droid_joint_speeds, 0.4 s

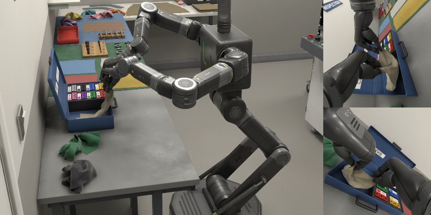R joints 113 26 -112 108 44 -67 99, 559 -47 1033, 33 4 -94, 94 2 33, 0, tips 14 39 125, 25 48 125, 6 49 126, -10 43 56, -22 42 51. L joints 86 37 -78 95 83 -44 -23, 568 35 1025, 41 -13 -90, -23 94 -24, 0, tips 16 -42 125, 25 -52 126, 6 -50 127, -10 -43 56, -22 -42 51. Torso joints 289. Base. Camera 676 1855 1808, -18 -88 -44, -98 20 -1

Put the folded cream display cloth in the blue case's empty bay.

[-0.10, 0.02, -0.04, 0.18, -0.02, -0.07, 0.11, 1.00, 0.000, 0.000, 0.000, 0.000, 0.000, 0.000, 0.000, 0.000, 0.000, 0.000, 0.000, 0.000, 0.000, 0.000, 0.000, -0.11, 0.09, -0.09, 0.21, -0.09, 0.05, 0.20, 1.00, 0.000, 0.000, 0.000, 0.000, 0.000, 0.000, 0.000, 0.000, 0.000, 0.000, 0.000, 0.000, 0.000, 0.000, 0.000, 0.004, 0.000, 0.000, 0.000]
